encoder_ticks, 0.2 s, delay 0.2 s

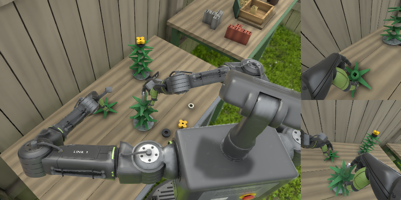R joints 87 1 -83 106 51 -80 99, 384 187 944, -10 34 -93, 97 23 -2, 37, tips 16 11 125, 15 83 126, 6 43 74, -10 40 65, -22 40 58. L joints 86 83 -109 110 48 -34 85, 477 388 806, 17 -36 -92, -89 -45 1, 38, tips 15 -11 125, 15 -84 126, 6 -44 74, -10 -40 66, -21 -39 60. Torso joints 345. Base. Camera -206 264 1730, 59 -9 -80, -12 -99 2
3036,2065,1099,3259,2632,1140,3180,37,16,11,125,15,83,126,6,43,74,-10,40,65,-22,40,58,3021,2995,812,3299,2590,1658,3018,38,15,-11,125,15,-84,126,6,-44,74,-10,-40,66,-21,-39,60,345,0,0,2048

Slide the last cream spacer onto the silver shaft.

2998,2230,1094,3362,2625,1190,3128,29,16,16,124,15,76,126,6,43,75,-10,40,67,-21,39,59,3012,2990,808,3293,2574,1668,3032,38,15,-10,125,15,-84,126,6,-43,74,-10,-40,66,-21,-39,60,351,0,0,2048
